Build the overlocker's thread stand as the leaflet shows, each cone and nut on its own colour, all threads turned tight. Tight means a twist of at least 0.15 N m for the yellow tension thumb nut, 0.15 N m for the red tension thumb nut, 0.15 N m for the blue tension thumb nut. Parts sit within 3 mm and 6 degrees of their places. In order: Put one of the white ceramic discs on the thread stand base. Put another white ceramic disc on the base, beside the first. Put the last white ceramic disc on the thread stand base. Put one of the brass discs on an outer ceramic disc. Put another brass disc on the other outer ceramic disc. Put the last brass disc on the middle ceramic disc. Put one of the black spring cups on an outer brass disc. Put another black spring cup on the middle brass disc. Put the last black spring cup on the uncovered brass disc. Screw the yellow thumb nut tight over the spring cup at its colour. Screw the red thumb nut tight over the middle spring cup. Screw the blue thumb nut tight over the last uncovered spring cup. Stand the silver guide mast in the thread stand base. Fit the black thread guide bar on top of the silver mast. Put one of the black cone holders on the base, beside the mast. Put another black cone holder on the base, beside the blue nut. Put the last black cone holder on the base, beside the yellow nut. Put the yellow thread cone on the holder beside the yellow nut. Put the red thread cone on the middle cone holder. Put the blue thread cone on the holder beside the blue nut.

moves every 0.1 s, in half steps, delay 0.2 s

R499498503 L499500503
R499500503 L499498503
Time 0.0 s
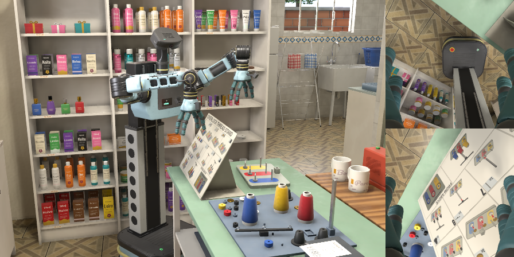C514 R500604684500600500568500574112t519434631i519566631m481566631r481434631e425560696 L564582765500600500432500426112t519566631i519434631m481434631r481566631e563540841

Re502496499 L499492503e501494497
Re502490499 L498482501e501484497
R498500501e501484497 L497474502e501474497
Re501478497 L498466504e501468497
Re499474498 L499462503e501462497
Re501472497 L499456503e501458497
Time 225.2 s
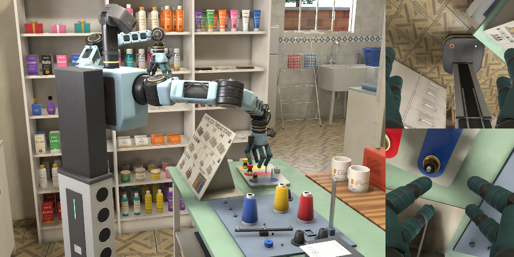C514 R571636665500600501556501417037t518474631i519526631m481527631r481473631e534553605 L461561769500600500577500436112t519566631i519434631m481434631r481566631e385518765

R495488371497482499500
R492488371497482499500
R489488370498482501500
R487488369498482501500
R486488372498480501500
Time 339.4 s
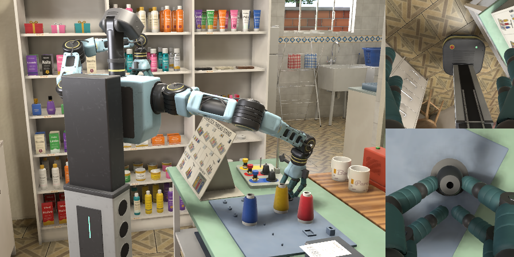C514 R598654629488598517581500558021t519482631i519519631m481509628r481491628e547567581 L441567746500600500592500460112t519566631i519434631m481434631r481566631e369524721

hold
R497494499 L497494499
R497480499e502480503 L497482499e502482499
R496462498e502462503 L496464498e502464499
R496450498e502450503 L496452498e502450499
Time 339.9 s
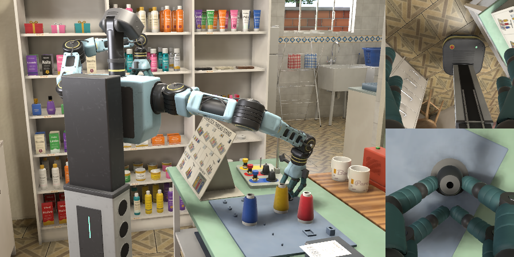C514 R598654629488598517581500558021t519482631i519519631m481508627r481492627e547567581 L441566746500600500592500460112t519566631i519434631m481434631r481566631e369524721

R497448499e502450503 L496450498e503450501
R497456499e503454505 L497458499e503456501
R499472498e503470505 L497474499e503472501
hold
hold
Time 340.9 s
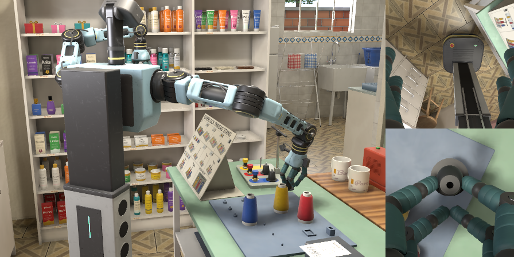C514 R598643629488598517582500558021t519482631i519519631m481508627r481492627e547556581 L441556746500600500592500460112t519566631i519434631m481434631r481566631e369513721

B538533478
B540535477
B537533479
B530527483
B520518488
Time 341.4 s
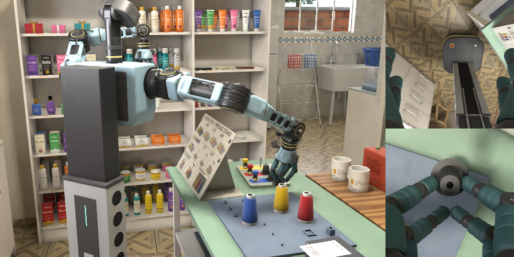C514 R590643641490598518586500551021t519482631i519519631m481508627r481492627e537556594 L443556771500600499588500453112t519566631i519434631m481434631r481566631e369513746

B509507494
hold
hold
hold
hold
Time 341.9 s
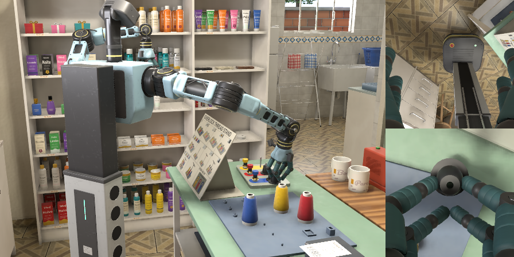C514 R588643644490598518587500549021t519482631i519519631m481508627r481492627e532556602 L444555777500600500587500450112t519566631i519434631m481434631r481566631e370513760

hold
hold
R496498498
hold
hold
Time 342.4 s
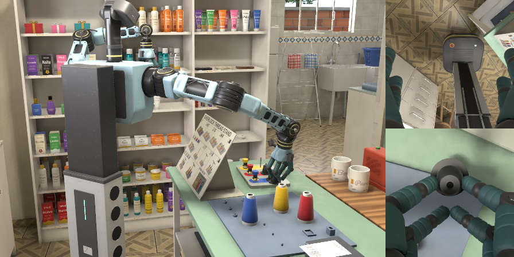C514 R588643645490598518587500549021t519482631i519519631m481508627r481492627e532556602 L444556778500600499587500451112t519566631i519434631m481434631r481566631e371513760

hold
hold
R496484500
R496472505500504500500e496492493
R489458525500510500500e496490493
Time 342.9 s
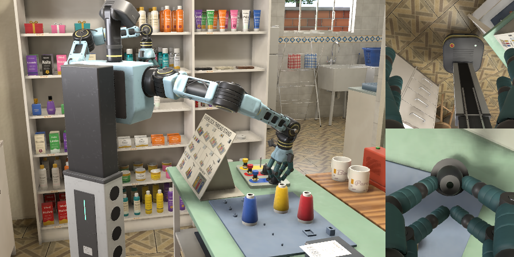C514 R588643645490598518587500549021t519482631i519519631m481508627r481492627e532556602 L445556778500600500587500451112t519566631i519434631m481434631r481566631e371513760

R481452550500516500500
R470456580500522500500
R465470599500528500500
R460484611500532500500
R459492614503536501500
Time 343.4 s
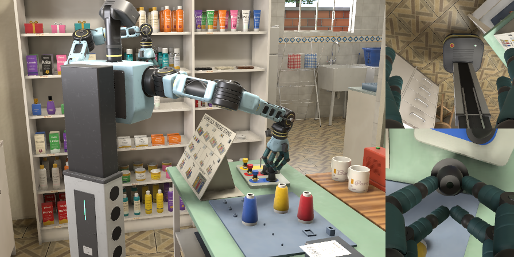C514 R585635655493598519592500539021t519482631i519519631m481508627r481492627e531554600 L445556778500600500587500451112t519566631i519434631m481434631r481566631e371513760

R460496615503538501500
R462498614503540501500
R466498617502538499500
R470498616502538499500
R479498619500536500500
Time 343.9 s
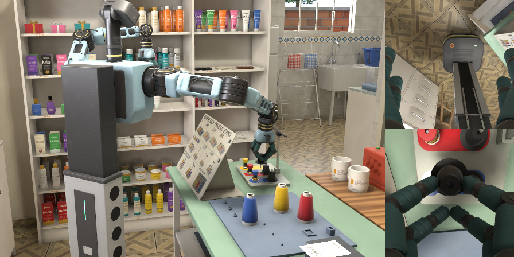C514 R577634681498598520599500510021t519482631i519519631m481508627r481492627e537552609 L445556778500600500587500451112t519566631i519434631m481434631r481566631e371512760

R495498619501536502500
R518498612503532501500
R536502599502526499500e517494610
R537510571501518497500e509498592
R527516542501512497500
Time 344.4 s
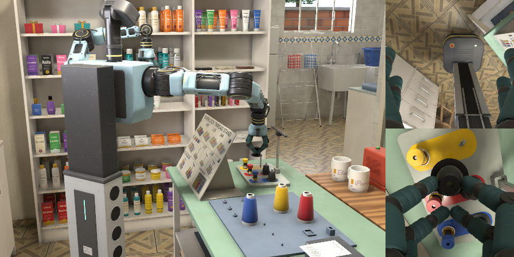C514 R576634708503598520599501483021t519482631i519519631m481508627r481492627e545550630 L445556778500600500587500451112t519566631i519434631m481434631r481566631e371512760

R514512517
hold
hold
hold
R498498501502500499500
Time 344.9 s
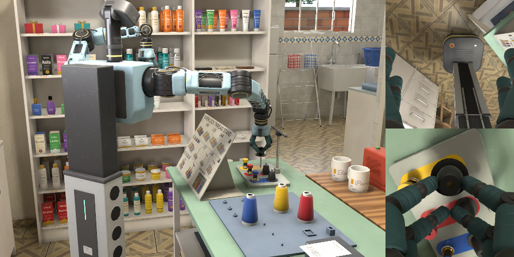C514 R581637716505598520597500476021t519482631i519519631m481508627r481492627e546550643 L445556778500600500587500451112t519566631i519434631m481434631r481566631e371513760

hold
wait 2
R497498499
R498502501
R498506501
R498508501
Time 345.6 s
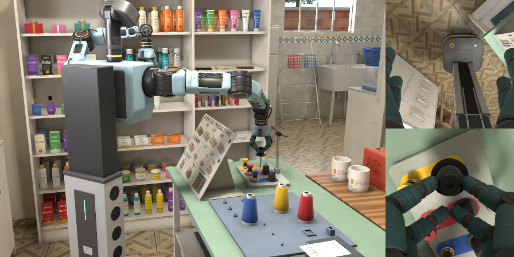C514 R581637716505598520597500476021t519482631i519519631m481508627r481492627e546550643 L445556778500600500587500451112t519566631i519434631m481434631r481566631e371513760

R497510499
R497510499
R497510499
R497510499
R497510499
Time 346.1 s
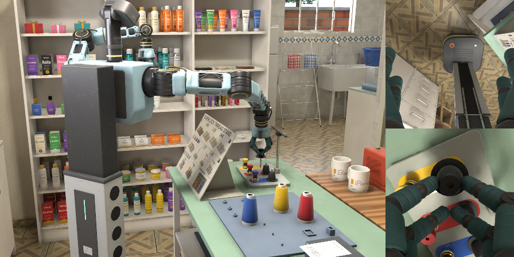C514 R582639716505598520597500476021t519482631i519519631m481508627r481492627e546551644 L445556778500600500587500451112t519566631i519434631m481434631r481566631e371513760

R496510498
R496510498
R498510497
R499510498
R497510499
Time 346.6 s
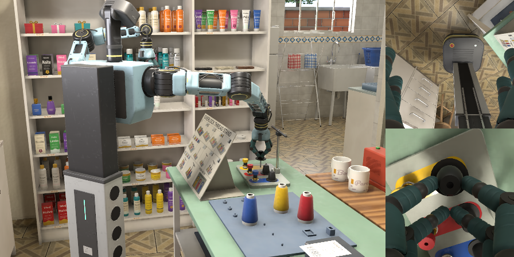C514 R581642716505598520597500476021t519482631i519519631m481508627r481492627e546552645 L445556778500600500587500451112t519566631i519434631m481434631r481566631e371513760

R497512499
R497512499
R497510499
R497510499
R497510499
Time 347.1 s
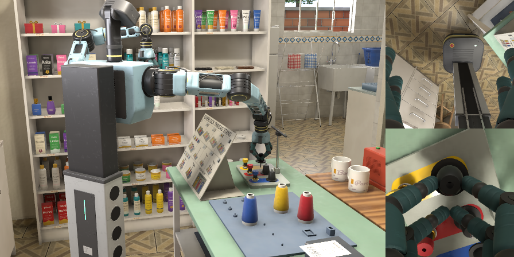C514 R582645716505598520597500476021t519482631i519519631m481508627r481492627e546554646 L445556778500600500587500451112t519566631i519434631m481434631r481566631e371513760

R497510499
R497510499
R497510499
R496510498
R496510498
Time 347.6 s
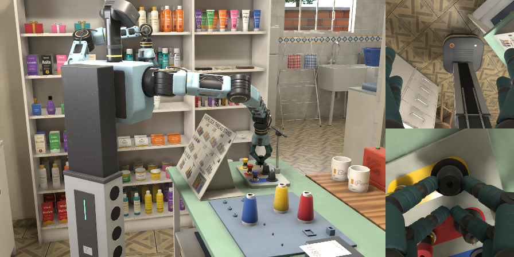C514 R582648716505598520597500476021t519482631i519519631m481508627r481492627e546555647 L445556778500600500587500451112t519566631i519434631m481434631r481566631e371513760

R497510499
R497510499
R497510499
R497510499
hold
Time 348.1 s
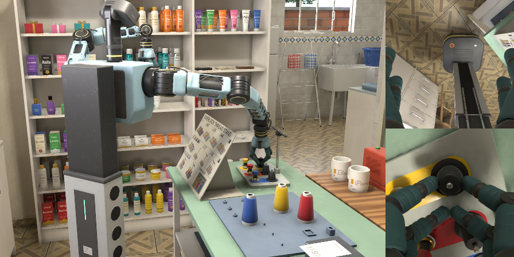C514 R582651716505598520597500476021t519482631i519519631m481508627r481492627e546556649 L445556778500600500587500451112t519566631i519434631m481434631r481566631e371513760

hold
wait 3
Rt500504499i500493498
Rt500499500i500499500
Rt500498500i500502500m500502500r500498500
Rt500496500i500504500m500505501r500495501
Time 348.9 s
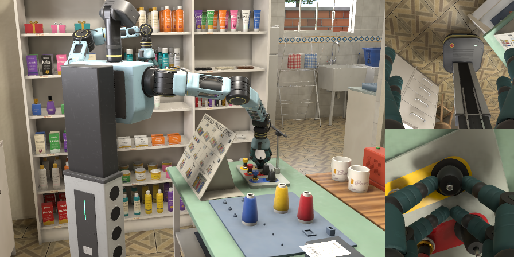C514 R581652716505598521597500476022t519481631i519519631m481508627r481492627e546557649 L445556778500600500587500451112t519566631i519434631m481434631r481566631e371513760

Rt500494500i500506500m500511502r500490502
Ri500506500m500512503r500488503
Rt500498500i500502500m500511503r500489503
Rr500492502
Rm500505501
Rt500501500
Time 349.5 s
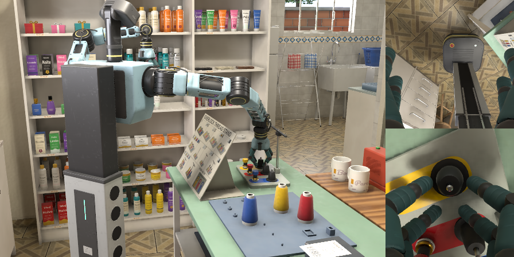C514 R582653716505598520597500476035t519474631i519526631m481519630r481481630e546557649 L445556778500600500587500451112t519566631i519434631m481434631r481566631e371513760

Rr500498500
hold
hold
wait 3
R498476497
R495452491t500494500i500505500m500506500r500494500
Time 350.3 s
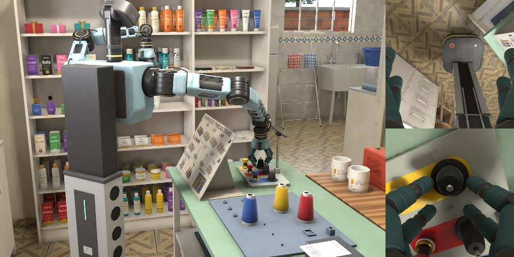C514 R581652716505598520597500476033t519476631i519525631m481524631r481475631e546557649 L445556778500600500587500451112t519566631i519434631m481434631r481566631e371513760

R482432469t500488500i500511500m500512500r500489500e507462448
R469428442
R457444409r500493500
R453466391
R462480379498502501500
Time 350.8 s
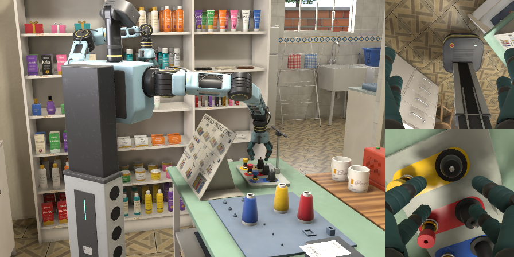C514 R579642712506598521597499476051t519466631i519533632m481533631r481467631e546551639 L445556778500600499587500451112t519566631i519434631m481434631r481566631e371513760

R476486375
R489488370
R498488369
R505486368499502503500e433520405
R506488367
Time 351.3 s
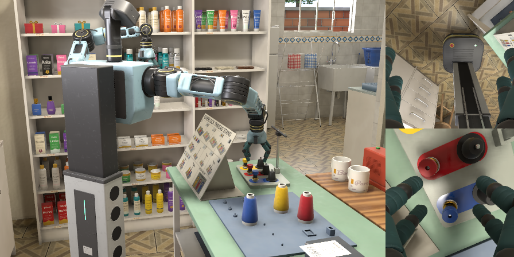C514 R573637685506598521597499475056t519464631i519536631m481536631r481464631e538552610 L445556778500600500587500451112t519566631i519434631m481434631r481566631e371513760

R508488370
R512488368
R514488369498502501500
R516488368
R516488368e443502461
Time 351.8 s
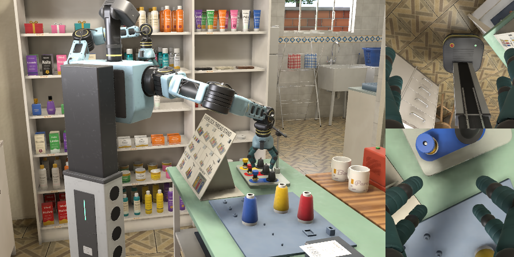C514 R575634656505598521597500475056t519464631i519536631m481536631r481464631e522555591 L445556778500600500587500451112t519566631i519434631m481434631r481566631e371512760

R517486370e450504469
R517486370497502499500e455504475
R515486371e464504482
R516490373
R516492380
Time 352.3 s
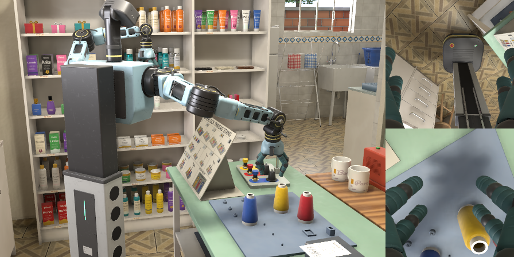C514 R578631629505598521597500474056t519464631i519536631m481536631r481464631e509556582 L445556778500600500587500451112t519566631i519434631m481434631r481566631e371513760

R510502406
R505512437
R503512468
hold
hold
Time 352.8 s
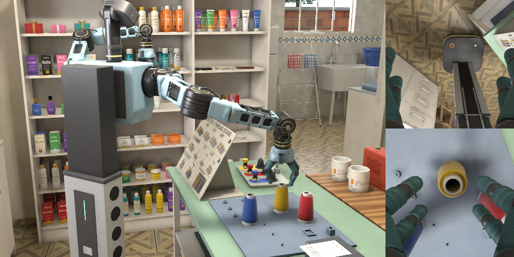C514 R582631602505598520596500473056t519464631i519536631m481536631r481464631e505557581 L445556778500600500587500451112t519566631i519434631m481434631r481566631e371513760

hold
R497508499
R497520499
R497532499
R497534499
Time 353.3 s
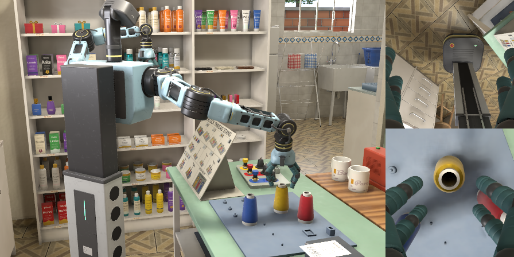C514 R582632601506598520596500473056t519464631i519536631m481536631r481464631e506557581 L445556778500600500587500451112t519566631i519434631m481434631r481566631e371513760

R497530499
R498524501
R497518499
R497514499
hold
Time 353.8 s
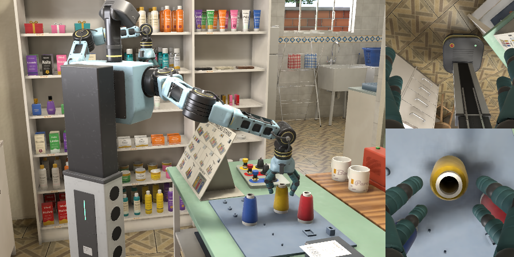C514 R582639601505598520596500473056t519464631i519536631m481536631r481464631e507559582 L445556778500600500587500451112t519566631i519434631m481434631r481566631e371513760

R497502499
hold
Rt500506500i500494500m500494500r500506500
Rt500512500i500488500m500488500r500512500
Rt500512500i500488500m500488500r500512500
Rt500508500
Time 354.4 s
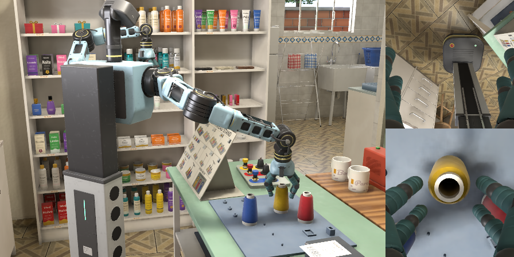C514 R582641601506598520596500473054t519465631i519535631m481535631r481465631e508560582 L445556778500600500587500451112t519566631i519434631m481434631r481566631e371513760

Rt500502499i500495498m500497499r500503499
Rt500505498i500489497m500494498r500506498
Rt500508497i500486496m500491497r500508497
hold
Rt500511498i500484496m500492498r500508498
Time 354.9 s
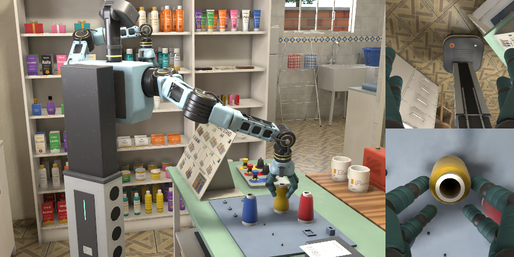C514 R582641601506598520596500473039t519472631i519528631m481523630r481477630e508560582 L445556778500600500587500451112t519566631i519434631m481434631r481566631e371513760

Rr500505499
Rm500497499
hold
R497496499
R497484502502502499500
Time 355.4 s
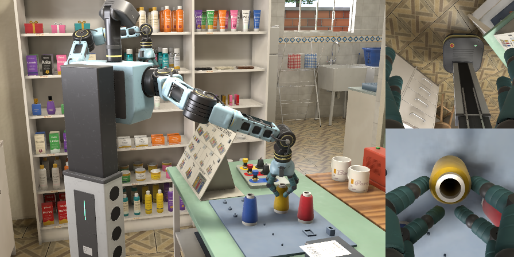C514 R582641601506598520596500473038t519473631i519528631m481513628r481487628e508560582 L445556778500600500587500451112t519566631i519434631m481434631r481566631e371513760

R495468507
R488452532500504500500
R482442561500508500500e485480490
R475446593500512500500e489482493
R470456612500514500500e502486499
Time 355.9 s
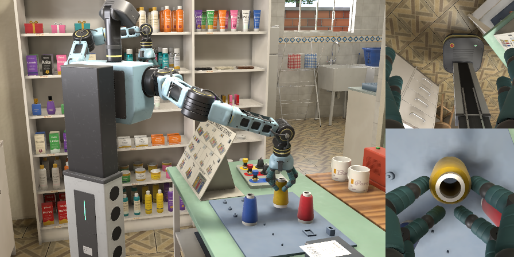C514 R581635604506598520596500471038t519473631i519528631m481513627r481487628e506558581 L445556778500600500587500451112t519566631i519434631m481434631r481566631e371513760

R467470623501514502500e508488502
R465478627503514501500
R467480627503516501500
R470480628503518501500
R476482630503518501500e556498532
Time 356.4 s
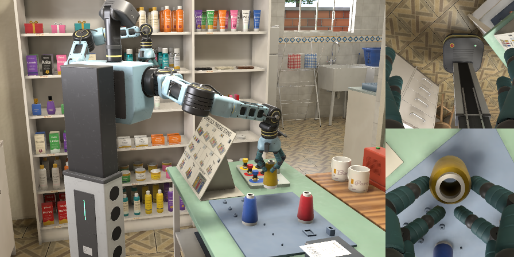C514 R575627630509598518592499460038t519474631i519528631m481512627r481487628e506555581 L445556778500600500587500451112t519566631i519434631m481434631r481566631e371513760

R481482631502518499500e567500544
R487482633500518500500e576498555
R493480631502520499500e580496567
R499480630502520499500e580494578
R503480630503518501500e579490588
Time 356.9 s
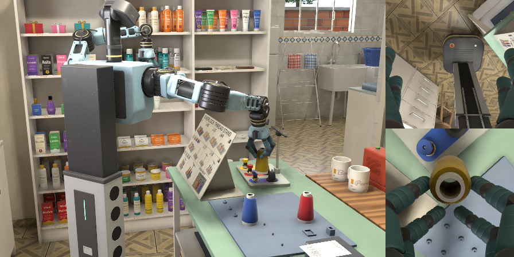C514 R571624661511598517585499447038t519474631i519528631m481512627r481487628e520553589 L445556778500600500587500451112t519566631i519434631m481434631r481566631e371513760

R511478630502518499500
R513480631502518499500
R517482629502516499500
R518484628502514499500
R519492625502514499500e538482626 Le503500501
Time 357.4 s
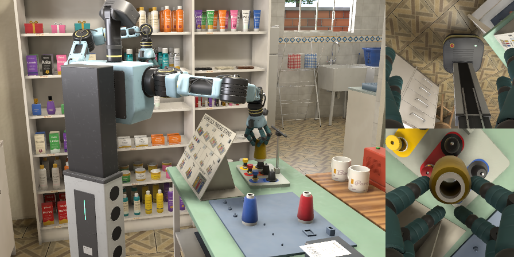C514 R574620691513598515576500435038t519474631i519528631m481512627r481487628e538551610 L445556778500600500587500451112t519566631i519434631m481434631r481566631e371513760

R518504619502512499500
R513518587502508496500
R507530552502506496500
R502524520
R502512503
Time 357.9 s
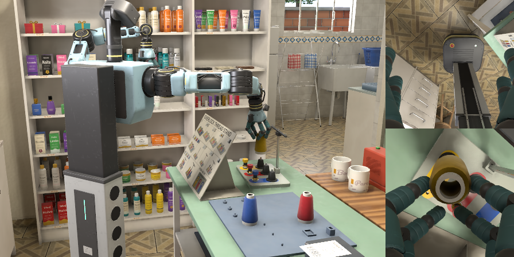C514 R578621716514598514570500429038t519474631i519528631m481512627r481487628e546548637 L445556778500600500587500451112t519566631i519434631m481434631r481566631e371513760

hold
hold
hold
hold
R496500498
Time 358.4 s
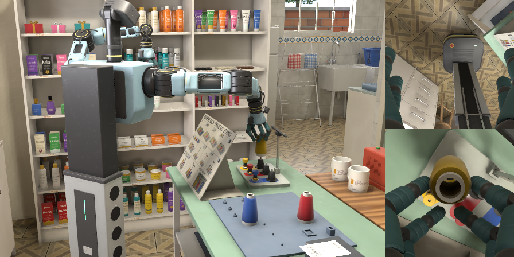C514 R579624718515598515569500428038t519474631i519528631m481512627r481487628e546549640 L445556778500600500587500451112t519566631i519434631m481434631r481566631e371513760

R498502497
R498506497
R498508497
R497510499
R497510499
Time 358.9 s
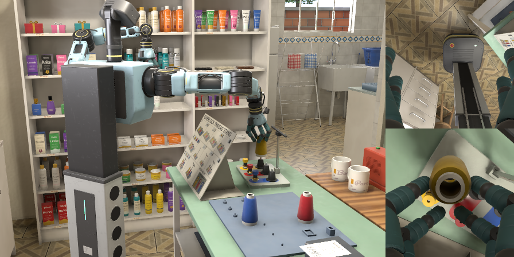C514 R579625718515598515569500428038t519474631i519528631m481512627r481487628e546549640 L445556778500600500587500451112t519566631i519434631m481434631r481566631e371513760

R497510499
R497510499
R497510499
R496510498
R496510498
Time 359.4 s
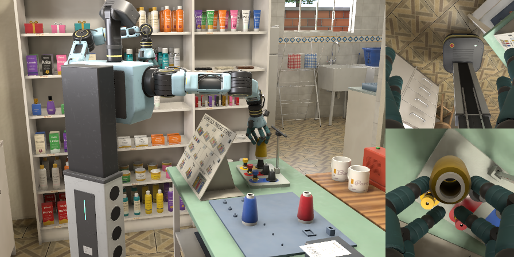C514 R579628718515598515569500428038t519474631i519528631m481512627r481487628e546550641 L445556778500600500587500451112t519566631i519434631m481434631r481566631e371513760

R496510498
R497510499
R497510499
R497510499
R497510499
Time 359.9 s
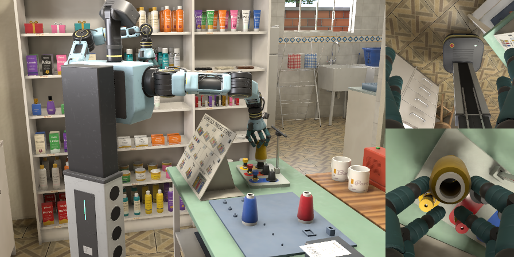C514 R579631718515598515569500428038t519474631i519528631m481512627r481487628e546551641 L445556778500600500587500451112t519566631i519434631m481434631r481566631e371513760

R497510499
R497510499
R497510499
R497510499
R497510499
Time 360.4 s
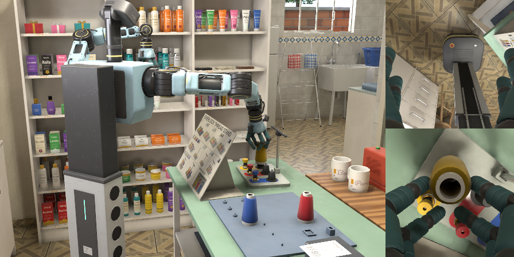C514 R579633718515598515569500428038t519474631i519528631m481512627r481487628e546552642 L445556778500600500587500451112t519566631i519434631m481434631r481566631e371513760

R497510499
R496510498
R496510498
R497510499
R497510499
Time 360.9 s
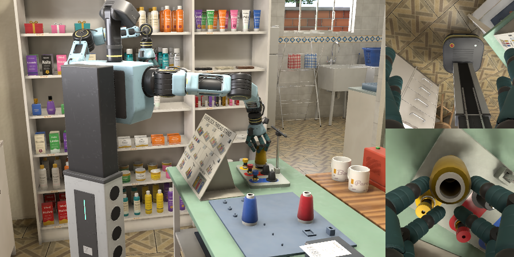C514 R579637718515598515569500428038t519474631i519528631m481512627r481487628e546553643 L445556778500600500587500451112t519566631i519434631m481434631r481566631e371513760

R497506499
hold
hold
hold
hold
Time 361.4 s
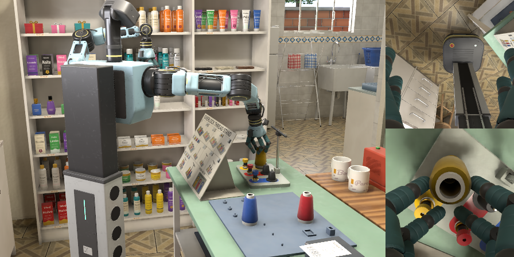C514 R579638718516598515569500428038t519474631i519528631m481512627r481487628e546553644 L444556778500600500587500451112t519566631i519434631m481434631r481566631e371513760

Rt500508498i500488497
Rt500503499i500496499
Rt500499500i500501500m500501500r500499500
Rt500497500i500503500m500503500r500497500
Rt500495500i500505500m500506500r500494500
Rt500491500i500508500m500516502r500484502
Rt500494500i500505500m500516503r500484503
Rt500498500i500501500m500514503r500487503
